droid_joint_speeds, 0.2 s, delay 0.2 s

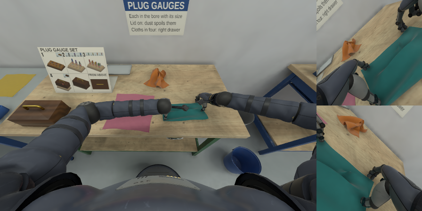R joints 75 62 -104 106 37 -41 63, 537 -277 916, 2 0 -100, 99 16 2, 60, tips 14 9 124, 24 84 125, 7 83 125, -10 40 66, -21 39 59. L joints 59 14 -88 100 23 -83 82, 493 -48 916, 0 0 -100, -100 9 0, 94, tips 15 7 124, 24 -101 125, 6 -101 125, -10 -40 66, -22 -39 60. Torso joints 791. Base. Head 0 54. Camera 122 0 1493, 58 0 -81, 0 -100 0

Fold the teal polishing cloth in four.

[0.18, 0.11, 0.02, 0.16, 0.22, -0.12, -0.15, 0.41, 0.005, -0.006, 0.000, 0.000, 0.000, 0.000, 0.000, 0.000, 0.000, 0.000, 0.000, 0.000, 0.000, 0.000, 0.000, 0.11, 0.00, 0.03, 0.09, 0.11, -0.10, 0.01, 0.03, 0.000, 0.000, 0.000, 0.000, 0.000, 0.000, 0.000, 0.000, 0.000, 0.000, 0.000, 0.000, 0.000, 0.000, 0.000, 0.002, 0.000, 0.000, 0.00, 0.00, 0.00]
